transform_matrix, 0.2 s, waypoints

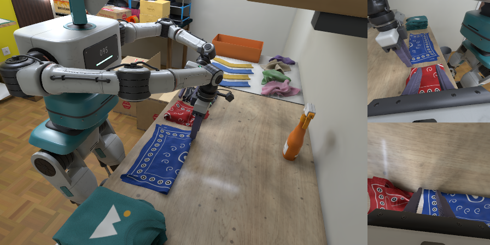R 492 60 879, -12 1 -99, -3 -100 -1, 44. L 412 190 951, -14 -81 -57, -99 12 8, 45. Base. Camera 616 -699 1466, -18 79 -58, 96 28 9
right matrix: 0.992 -0.027 -0.120 0.492 -0.027 -1.000 0.009 0.060 -0.120 -0.006 -0.993 0.879; gripper: 0.044
left matrix: -0.006 -0.990 -0.140 0.412 -0.573 0.119 -0.811 0.190 0.819 0.075 -0.568 0.951; gripper: 0.045
base: 0.000 0.000 0.000

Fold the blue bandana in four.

right matrix: 0.993 -0.019 -0.121 0.492 -0.019 -1.000 0.000 0.060 -0.121 0.003 -0.993 0.868
left matrix: -0.006 -0.990 -0.141 0.412 -0.573 0.119 -0.811 0.190 0.819 0.076 -0.568 0.951
